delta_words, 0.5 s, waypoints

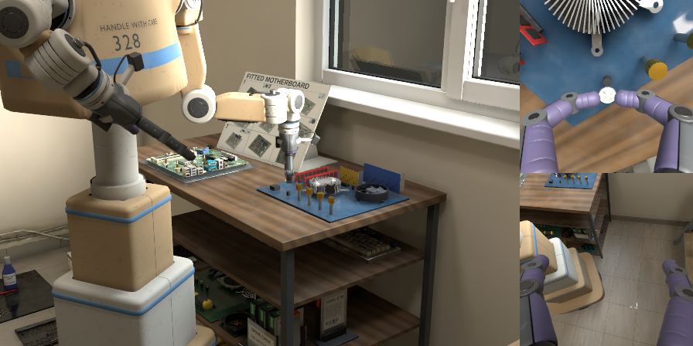R -170 281 1076, 48 65 59, 71 12 -70, 126, tips 0 -74 146, 0 74 147. L 76 603 1830, 0 100 1, 3 1 -100, 14, tips 0 17 130, 0 -14 130. Base. Camera 651, 0 30 95, 100 1 0

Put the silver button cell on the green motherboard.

R right 0 L left 68 up 21 away 163 tipaway 13 ccw 19 tipright 10 close 14t500496498i500506497 B500500500
